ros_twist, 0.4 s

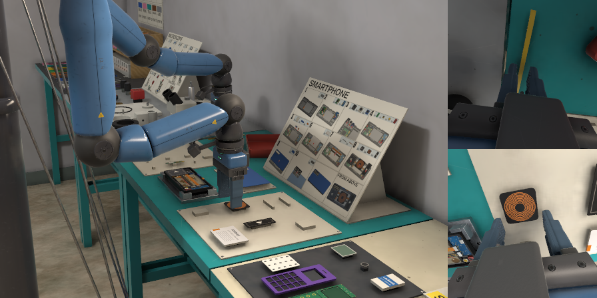R 391 -192 32, 2 1 -100, 0 -100 -1, 59. L 636 390 30, 4 0 -100, -2 -100 0, 18. Base. Camera -170 -1396 585, 39 87 -31, 91 -41 0

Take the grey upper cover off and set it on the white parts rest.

right_twist: {linear: {x: -0.001, y: 0.004, z: 0.010}, angular: {x: -0.01, y: -0.02, z: 0.04}}
right_gripper: {position: 0.070}
left_twist: {linear: {x: -0.006, y: -0.007, z: 0.021}, angular: {x: 0.00, y: 0.00, z: 0.00}}
left_gripper: {position: 0.058}
cmd_vel: {linear: {x: 0.000, y: 0.000}, angular: {z: 0.000}}
